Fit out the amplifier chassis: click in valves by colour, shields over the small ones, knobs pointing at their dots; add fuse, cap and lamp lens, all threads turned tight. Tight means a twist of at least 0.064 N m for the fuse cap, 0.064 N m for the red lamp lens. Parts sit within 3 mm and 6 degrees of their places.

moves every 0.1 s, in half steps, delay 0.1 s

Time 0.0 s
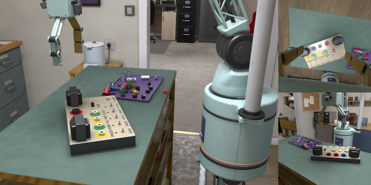C522 R433579538500600500523500597176e528425542

hold
B500502499
B500509495
B500518489
B500527483
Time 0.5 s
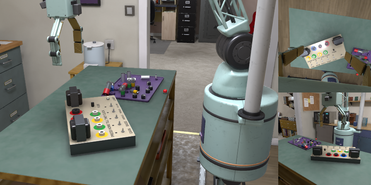C522 R432579537500600500524500597176e527425541

B499535479
B499542474
B498549470
B496554467
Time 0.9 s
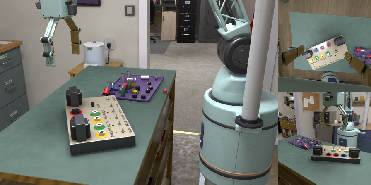C522 R428579533500600500530501595176e524425532

B495559464
B493563462
B490565461
B488565460
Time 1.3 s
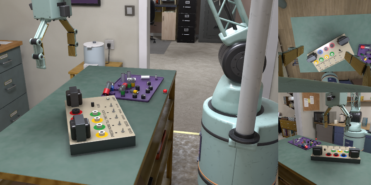C522 R424580526500600499541501591176e519425515

B487564460
B485562461
B483559463
B483555465
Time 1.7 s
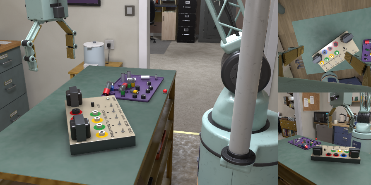C522 R422579519500600499552501586176e514425496

B484550468
B484543471
B485536476
B488529481
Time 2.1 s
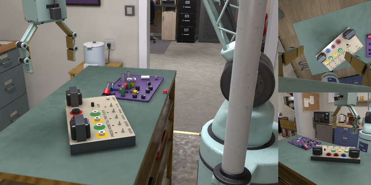C522 R422580513500600500559500581176e512425481

B491521486
B494513491
B497506496
hold
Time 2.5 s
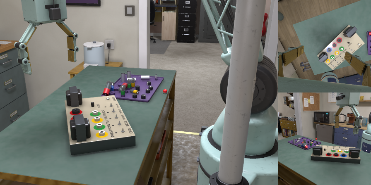C522 R423579510500600500563500578176e511425473

hold
hold
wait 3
R500498500e505504498
Re508510497
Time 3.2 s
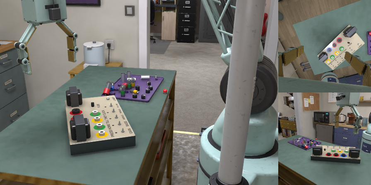C522 R423579510500600500562500578176e511425473

Re510514496
Re510518496
Re513520494
Re516524493
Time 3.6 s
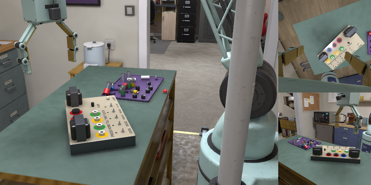C522 R423579510500600500562500578176e513428472

Re516528493
Re517530494
Re516532493
Re516534493
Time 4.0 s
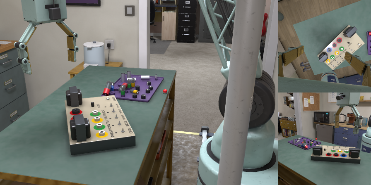C522 R423579510500600500562500578176e516433470

Re516534493
Re516534493
Re516534493
Re513536494
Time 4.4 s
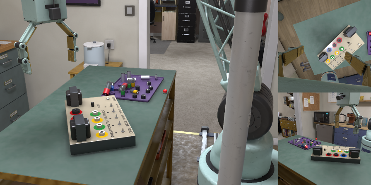C522 R423579510500600500562500578176e520441469

Re513536494
Re513536494
Re512536496
Re510532497
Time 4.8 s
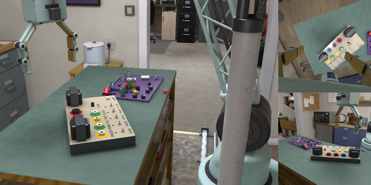C522 R423579510500600500562500578176e523449467

R500502500e505526498
Re505522498
hold
R500502500e503512499
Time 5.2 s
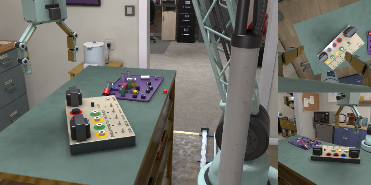C522 R423579510500600500562500578176e526454466

Re503510499
hold
hold
hold
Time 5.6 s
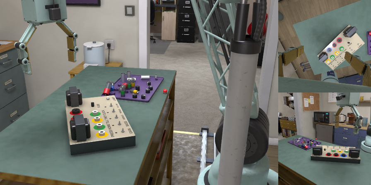C522 R423579510500600500562500578176e526456466

hold
R506504513500500500460
R515506528500500500460
R523508544500500500460
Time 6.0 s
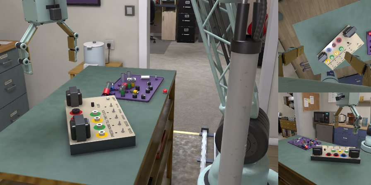C522 R424580511500600500562500578175e526456467

R531510558500502500460
R539514574500502500460
R547518586500502500460
R550518589503502499460
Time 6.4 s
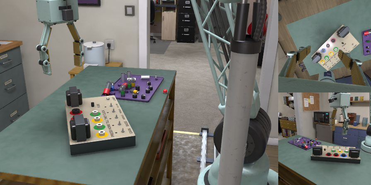C522 R431582525499600499563501578120e528456471

R549520591503502499460
R549520591503502499460
R549520593503502497460
R549518591505502498465
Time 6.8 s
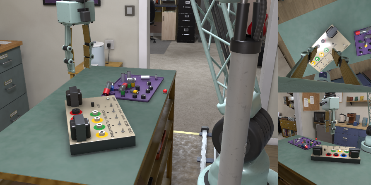C522 R443587545499600498564502577062e530457479

R549520593505502498500
R549520591
R547524592503502497500
R549522591
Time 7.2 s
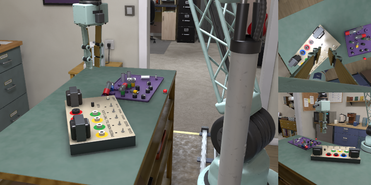C522 R452590563499600498565502576035e531459488

R549524591505502498500
R549528591
R548530590504502500500
R546534590
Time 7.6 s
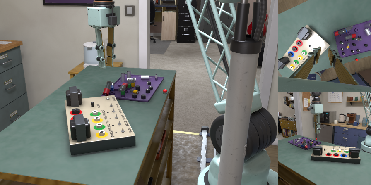C522 R465597585499600498566502575035e531463500

R546536588505502498500
R545544585
R543552580503502497500
R536568566503502499500
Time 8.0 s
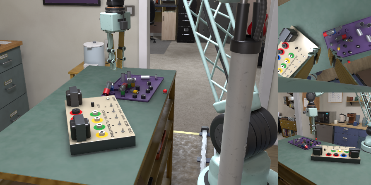C522 R475605604499600498567502574035e531468513

R525578551504502500500
R512568529
R503554510
R500538500
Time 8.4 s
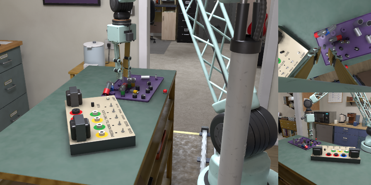C522 R480620613499600498568502573035e530475525

R500526500
hold
R498502499
hold
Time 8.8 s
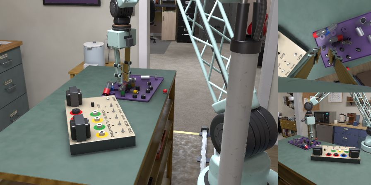C522 R480625613500600500568500573035e529477527

hold
hold
R498502495
R496504494
R497508497
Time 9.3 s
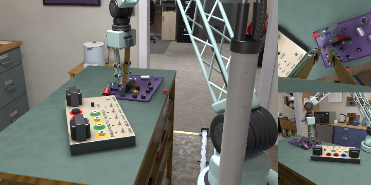C522 R480625613500600500568500573035e529476526

R500512500
R500520500
R500526500
R500532500
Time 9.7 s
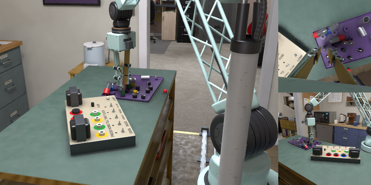C522 R480628612500600500568500573035e528477527

R500534500
R500534500500502500500
R500530500
R500522500
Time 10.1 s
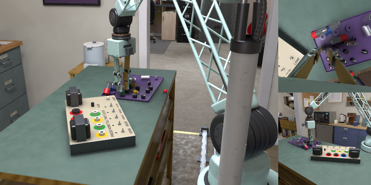C522 R480636612500600500569500573035e526480530

R500514500
hold
hold
hold
R500500500500500500465
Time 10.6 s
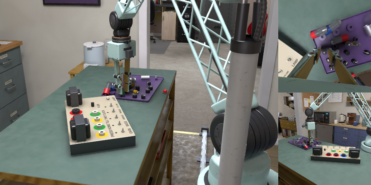C522 R480638612500600500569500573035e525481532

hold
hold
hold
hold
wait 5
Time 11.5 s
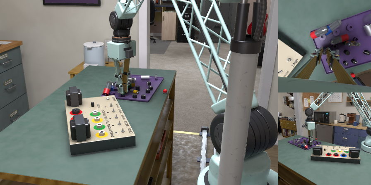C522 R480638612500600500569500573019e525481532

hold
hold
R500488500
R498472499
R500456496
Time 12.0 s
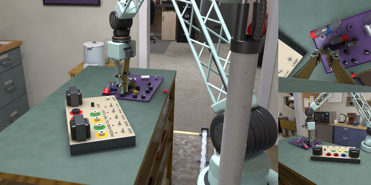C522 R480638612500600500569500573019e526481531

R496448490
R488444465
R480448438
R475460419
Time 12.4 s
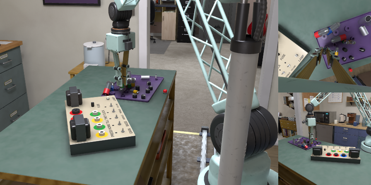C522 R478627609499600500569500573019e528476525

R471472411498502499500
R469484406
R469490406
R469494406496502500500
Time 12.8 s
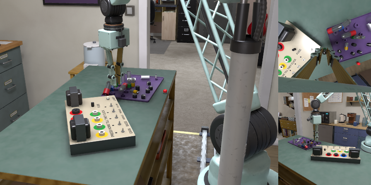C522 R472620590500600502569499572019e528468510

R469496406
R469496406
R469500406
R469502406496502500500
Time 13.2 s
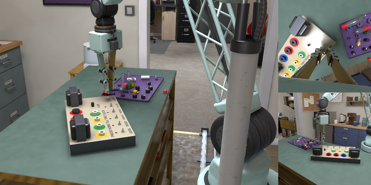C522 R466619572501600502570498571019e528463498

R469504406
R470506408
R472508415
R479512435495502502500
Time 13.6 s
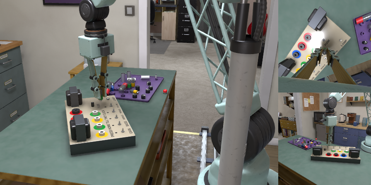C522 R458619548501600502571498571019e526460487

R485516457
R492518477
R497516490497500501500
R499508497
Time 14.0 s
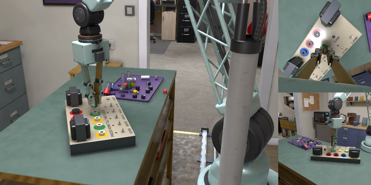C522 R454622538501600500571499570019e525460484

hold
hold
hold
R500502500
hold
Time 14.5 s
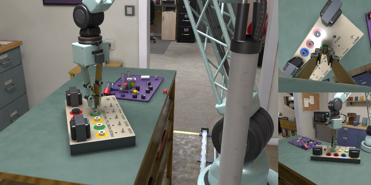C522 R454623538500600500571500570019e524460484

R500500500
hold
R500500500
R500506500
R500510500
R500512500
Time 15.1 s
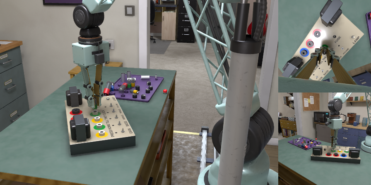C522 R454624538500600500571500570019e524460484

R500510500
R500510500
R500512500
R500514500
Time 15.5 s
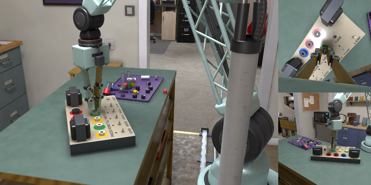C522 R454626538500600500571500570019e523461485

R500518500
R500520500
R500520500
R500516500
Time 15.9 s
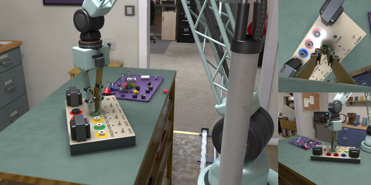C522 R454627537500600500571500570019e522461486

hold
hold
R500508500
R500502500500500500510
R500502500500500500509
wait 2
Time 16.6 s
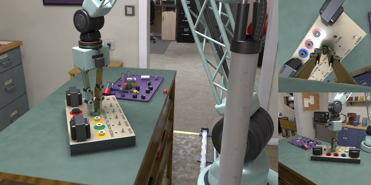C522 R454628537500600500571500570029e522462486

hold
hold
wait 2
R500484500
R500468500
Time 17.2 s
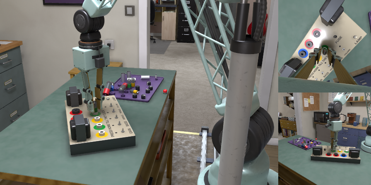C522 R454628537500600500571500570028e522462486

R500448500
R500440506500502500500
R501440529498512499500
R503452555494526498517
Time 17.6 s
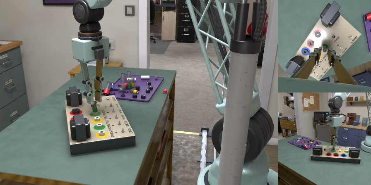C522 R454617538500600500572500570028e527459482

R503470583493534497500
R506484602494536498500
R507494611494536498500
R507498611494538498500
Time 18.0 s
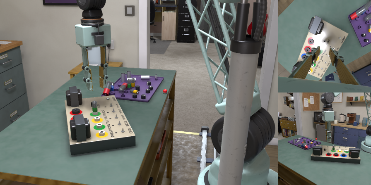C522 R455609554500600496586502552045e528461490

R504502612496538498500
R504504612497538497500
R507506611497538497500
R507510611496538498500
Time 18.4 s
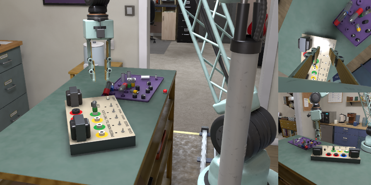C522 R457608578500599490597503525045e523468507

R507514611498538499500
R505518610499536497500
R507524606499536497500
R506532597498534499500
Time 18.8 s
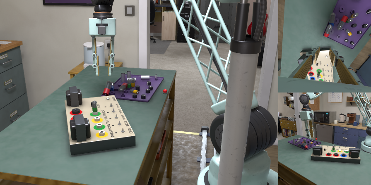C522 R458610602498599485600501497045e521479525

R504540571498528499500
R502542542500520500500
R500534517503512499500
R500524504
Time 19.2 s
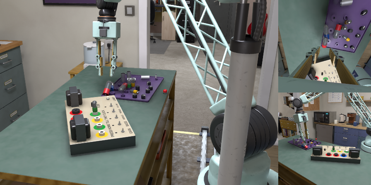C522 R460618617496598482597499476045e519489539

R500514500
R502506501504500502500
hold
hold
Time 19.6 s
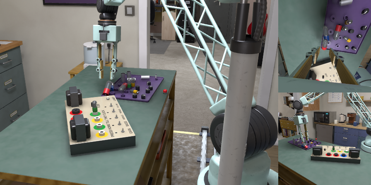C522 R460621618496599483597499474045e518489539

hold
hold
R500504500497502501500
R500510500
R499522502497502501500
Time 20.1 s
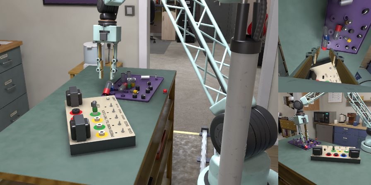C522 R460621618496599484597500474045e519489539

R500528500
R502536501
R500536500
R499536502
